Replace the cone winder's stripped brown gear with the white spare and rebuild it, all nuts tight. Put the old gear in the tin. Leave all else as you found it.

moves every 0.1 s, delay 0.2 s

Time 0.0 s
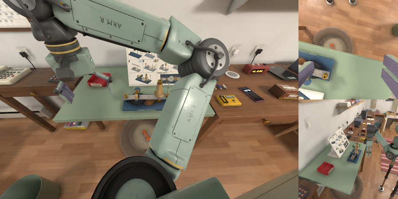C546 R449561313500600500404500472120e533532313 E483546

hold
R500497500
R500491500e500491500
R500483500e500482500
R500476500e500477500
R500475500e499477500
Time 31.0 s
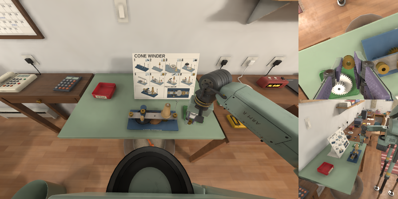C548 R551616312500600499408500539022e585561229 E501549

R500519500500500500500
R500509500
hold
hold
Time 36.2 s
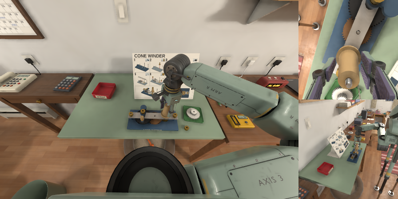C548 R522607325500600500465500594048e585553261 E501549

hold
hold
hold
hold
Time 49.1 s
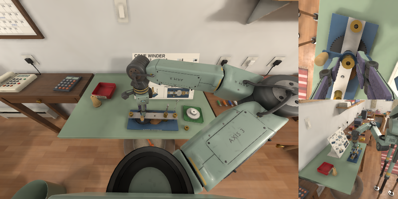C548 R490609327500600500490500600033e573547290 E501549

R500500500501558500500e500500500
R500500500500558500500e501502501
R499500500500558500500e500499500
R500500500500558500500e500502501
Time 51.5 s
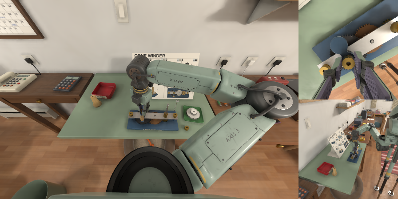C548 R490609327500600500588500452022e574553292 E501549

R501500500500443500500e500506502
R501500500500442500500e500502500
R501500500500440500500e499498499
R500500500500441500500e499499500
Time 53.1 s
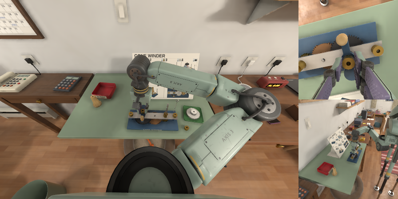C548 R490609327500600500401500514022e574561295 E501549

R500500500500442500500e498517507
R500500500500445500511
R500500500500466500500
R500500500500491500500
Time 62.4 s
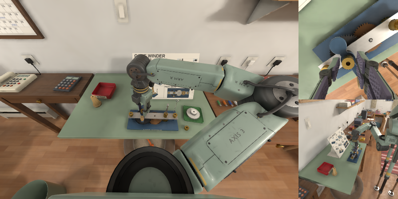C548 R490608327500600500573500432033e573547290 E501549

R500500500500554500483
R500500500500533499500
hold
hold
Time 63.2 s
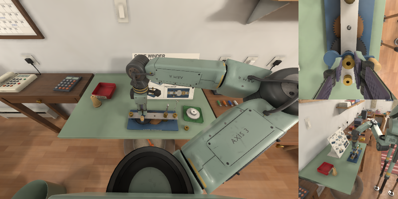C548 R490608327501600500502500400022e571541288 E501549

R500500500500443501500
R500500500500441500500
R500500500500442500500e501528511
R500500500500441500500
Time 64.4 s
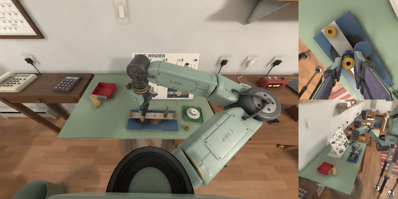C548 R490608327500600500549500587022e574561295 E501549

R500500501500442500500e499498500
R500500501500442500500e500502501
R500500501500442500500e500497499
R500500501500441500500e499501501
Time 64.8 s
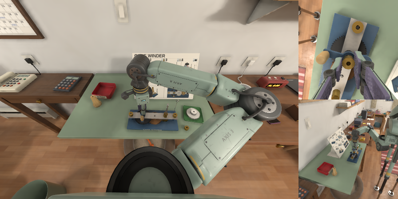C548 R490608327500600500466500594022e574561295 E501549

R500500500500441500500e500500500
R500500500500442500500e500503501
R500500500500443500500e499498500
R500500500500442500500e499501501
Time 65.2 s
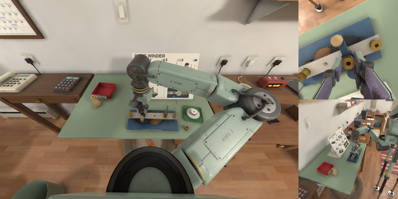C548 R490608327500600500406500534022e574561295 E501549

R500500500500442500500e500497499
R500500500500442500500
R500499500500446500500
R500498500500465500500e499512505
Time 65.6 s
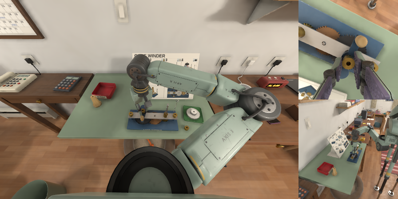C548 R490608327500600500413500450022e574561295 E501549

R500497500
hold
R500499500500500500500
hold
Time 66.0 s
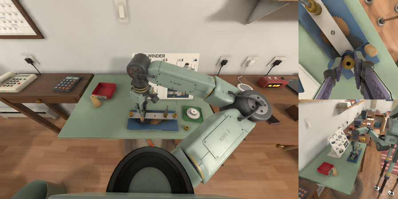C548 R490607327500600500441500420022e574565297 E501549

R500500500
R499499500
R497495500
R492492501500501500500
R479494502500504500500
R464498503500506500500
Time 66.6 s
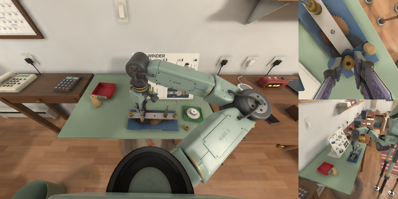C548 R489606327500600500441500420022e573565298 E501549

R449504504500508500500
R440508504500510500500
R435511504501511501500
R435512505501511501500e444488536
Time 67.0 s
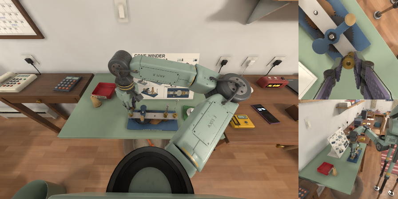C548 R472606328501600499433500426022e562559309 E501549

R436514505500510501500e442490531
R437515505500510501500e441497527
R437516504501511501500
R437518504501511501500
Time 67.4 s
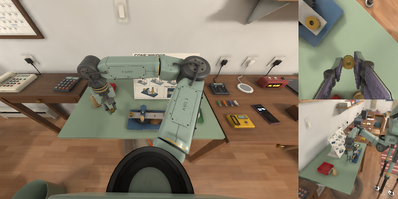C548 R444612330501600499422501437022e537553326 E501549

R439520505501510501500
R442523504501509502500
R453524503501507502500
R468522503501505501500
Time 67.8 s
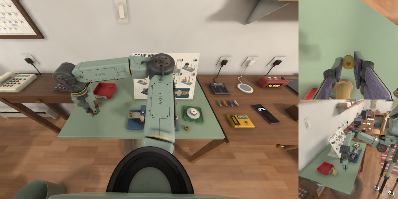C548 R417620333501600500413501451022e510555335 E501549

R484518502500503501500
R494515501
R499509501
hold
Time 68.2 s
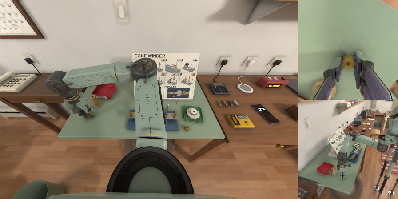C548 R405629333501600500410500456022e495560337 E501549

hold
R501501500500500500511
hold
hold
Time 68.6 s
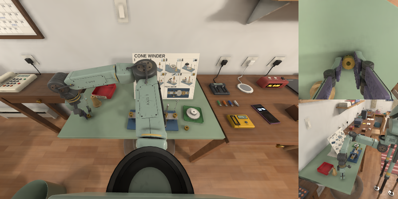C548 R405630333500600500410500456022e495561337 E501549

R500500500
hold
hold
R500490500
R503481500500501500500
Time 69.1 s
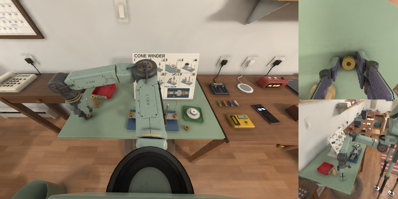C548 R405630333500600500410500456033e496561337 E501549

R512476499500502500500
R522475498500504500503
R535475498500506500500
R548475497500508499500
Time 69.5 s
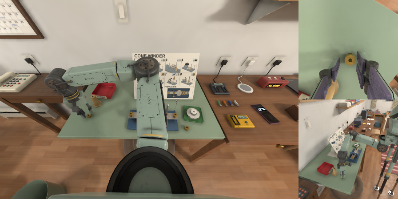C548 R408624333500600500409500458033e498558336 E501549

R553478496499509499500
R556480496499509500500
R557483496500509500500
R558485496500509499504
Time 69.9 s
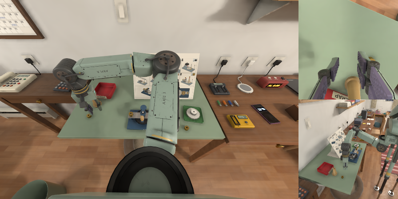C548 R426613332500600500405500468036e517551333 E501549

R558487496499510499500
R558488496499510499504
R559489496499510499500
R558491496499509499500
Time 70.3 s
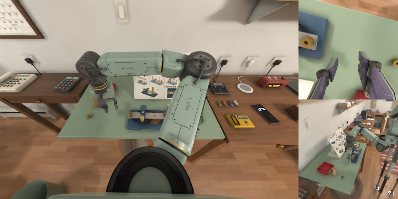C548 R451606330499600501402499481040e541548322 E501549

R557493496499509499500
R553496496499509499500e540505457
R542499497499507499500
R529503498500505499503
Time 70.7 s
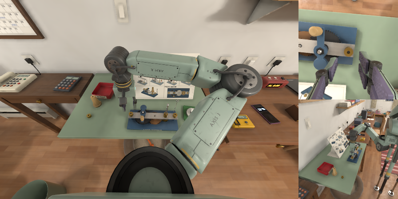C548 R476602328499600501400499495042e564550305 E501549

R516508499
R507510500
R502506501
R500502500
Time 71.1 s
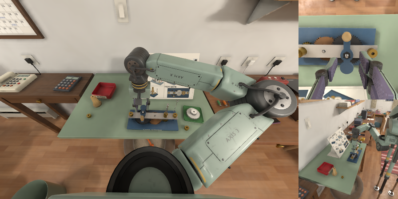C548 R490603327500600501400500503045e573553293 E501549

hold
hold
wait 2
R500509500
R500518500
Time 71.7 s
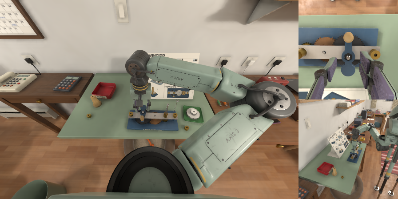C548 R490605327500600500400500503045e573554293 E501549

R500519500
R500515500
R500508500
hold
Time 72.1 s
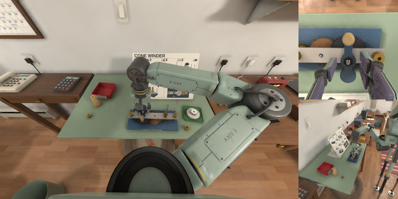C548 R490611327500600500400500503045e574556294 E501549

hold
R500500500500500500475
hold
hold
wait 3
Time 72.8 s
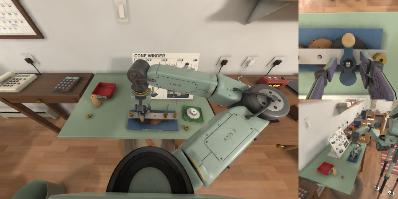C548 R490612327500600500400500503045e574557294 E501549

hold
hold
hold
hold
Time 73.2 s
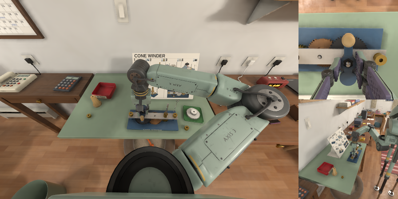C548 R490612327500600500400500503027e574557294 E501549

R500500500500500500492
hold
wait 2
R500490500
R499480500
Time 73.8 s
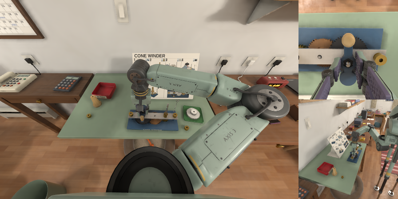C548 R490612327500600500400500503027e574557294 E501549

R494481498
R486488496
R470494493
R455498491
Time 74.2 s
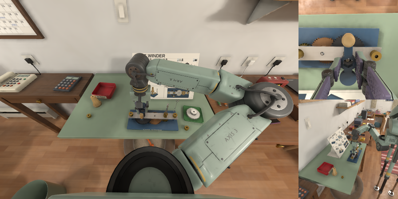C548 R489606326500600500400500503027e573555294 E501549

R444502491
R437505493500501501500
R434507496e442498547
R434508500e439507544
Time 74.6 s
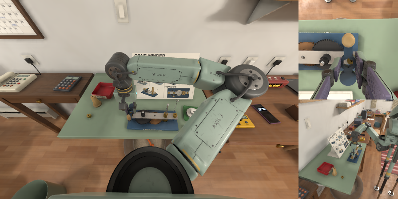C548 R472605323501600500400501503027e560548308 E501549

R433510504e436506537
R434511508
R437512513
R437513518
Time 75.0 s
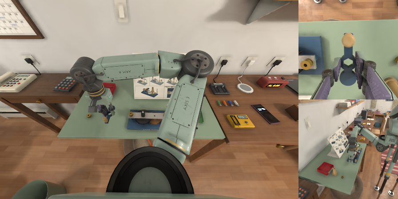C549 R443609323501600500400501504027e533548326 E501549

R440515522
R442517525
R444520528
R449523529
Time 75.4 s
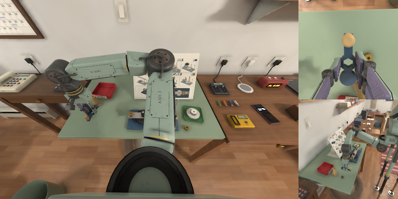C548 R416614330501600499400501504027e506551334 E501549

R461525525
R474524518
R487521511
R496517505
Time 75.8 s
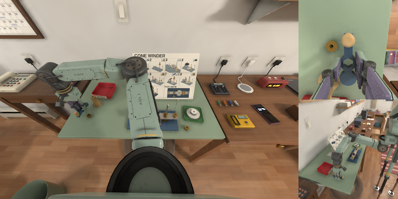C549 R395624341501600499400501504027e484559335 E501549

R501510502
hold
hold
hold
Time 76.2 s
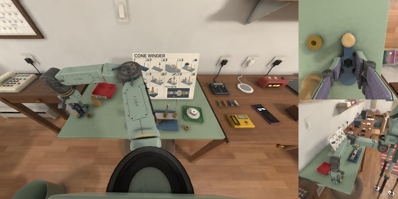C548 R391631344500600500400500504027e481563336 E501549

R500501500500500500517
hold
R500500500
hold
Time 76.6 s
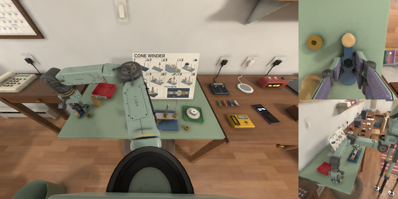C548 R391631344500600500400500504029e481563336 E501549

hold
hold
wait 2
R501488500
R502476500500502500500
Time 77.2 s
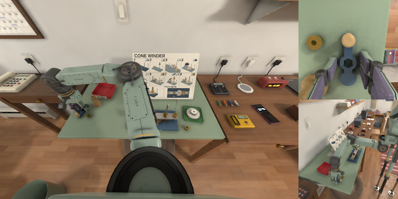C548 R391631344500600500400500504044e481563336 E501549

R508470498500509500500
R515468497500516500500
R524468496499526500500
R531471494499533500497
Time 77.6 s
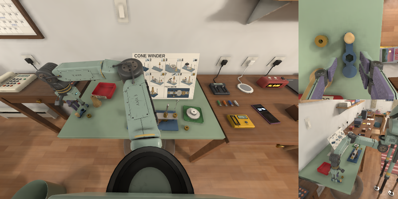C548 R393623344500600501400500510044e483558335 E501549

R535478493500537499500
R537482493499540499496e535483496
R538486492499541500500e537498499
R538488493499541500500e537501498
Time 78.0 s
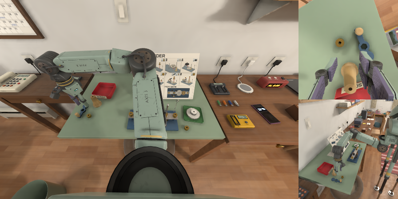C548 R405610341500600501415499553041e495549334 E501549

R537491493499541499500e536494494
R538492492499542499500e536499494
R538494492499541499497e537501493
R539495493499542499500e538499490
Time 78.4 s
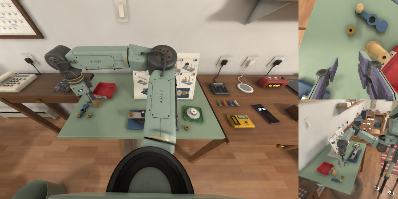C549 R421605338500600500461500592040e512546332 E501549

R539496493500542500500e536504490
R538498492500541500500e537502487
R538499493499541499500
R539500493499542499500e536494480
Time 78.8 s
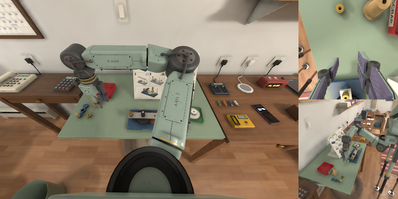C548 R438602335499600501523500597037e528547328 E501549

R538501493499542500497e536499479
R539503492499542500496e536508480
R538505492500541499500e534508479
R535507493500539499500e531501476
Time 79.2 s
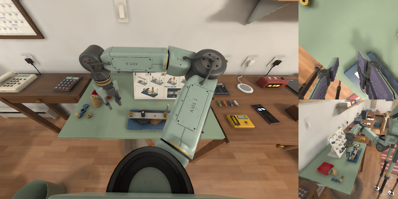C548 R454602331499600500575500566037e544545319 E501549

R530510494499533499500
R523512496499525500500
R512513498500514500500
R505512499
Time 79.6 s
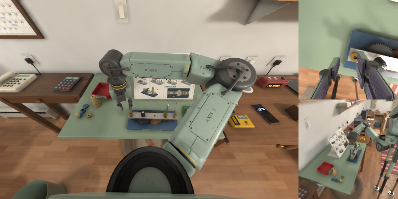C548 R470606328500600500599500515033e558547309 E501549

R501508500500501499500
hold
hold
hold
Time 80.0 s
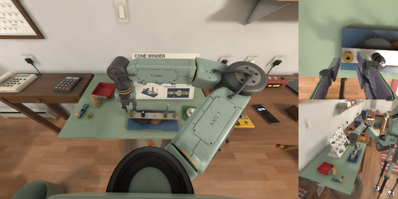C548 R473610327500600500600500502033e561548306 E501549

R500507500
R500514500
R500515500
R500512500
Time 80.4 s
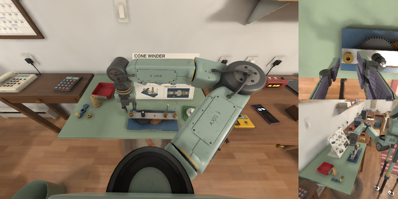C548 R473612328500600500600500502033e561548307 E501549

R500507500
hold
R500500500
R500500500500500500479
